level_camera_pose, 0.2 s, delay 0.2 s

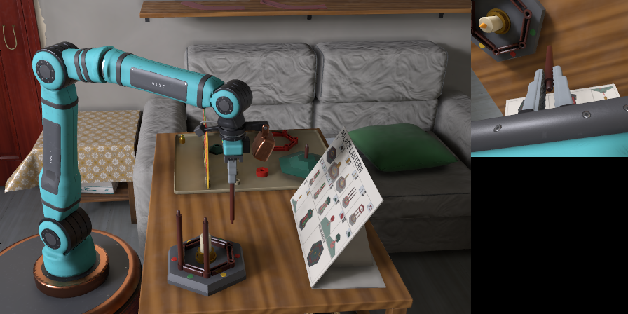R -6 715 1265, 0 100 1, -9 -1 100, 12. Base. Camera 931, 0 46 89, 100 0 0
R499679566500600501491499600012 B500500500

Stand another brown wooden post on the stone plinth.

R498679540500600500491500600000
